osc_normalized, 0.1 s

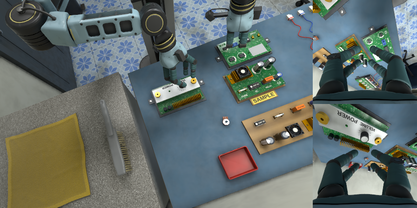R 460 32 120, 41 28 -87, -56 83 0, 28, tips 19 -22 131, 19 22 131, -19 22 131, -19 -22 131. L 390 219 156, 5 13 -99, -93 36 0, 19, tips 19 18 129, 19 -17 129, -19 -17 129, -19 17 129. Base. Camera 731 -40 660, -35 -7 -93, 19 97 -14

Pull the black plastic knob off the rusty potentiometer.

[0.000, 0.000, 0.000, 0.000, 0.000, 0.000, 0.46, 0.000, 0.000, 0.000, 0.000, 0.000, 0.000, 0.000, 0.000, 0.000, 0.000, 0.000, 0.000, 0.000, 0.000, 0.000, 0.000, 0.000, 0.000, 0.51, 0.000, 0.000, 0.000, 0.000, 0.000, 0.000, 0.000, 0.000, 0.000, 0.000, 0.000, 0.000, 0.000, 0.000, 0.000]
